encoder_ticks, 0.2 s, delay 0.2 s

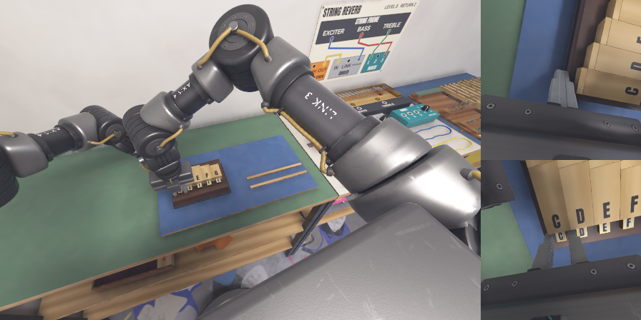R joints 105 -7 -122 94 -57 6 16, 503 8 72, 13 -1 -99, -11 -99 0, 23. L joints 88 7 -110 61 -47 25 -123, 620 -1 47, -5 -48 -88, -99 11 0, 0. Torso joints 761. Base. Camera 121 -32 603, 59 -27 -76, -42 -91 0
3244,1968,654,3113,1401,2116,2231,23,3046,2129,799,2747,1508,2330,643,0,761,0,0,2048

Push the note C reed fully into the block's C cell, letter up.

3286,1982,685,3151,1380,2138,2252,23,3081,2134,809,2761,1486,2347,656,0,761,0,0,2048
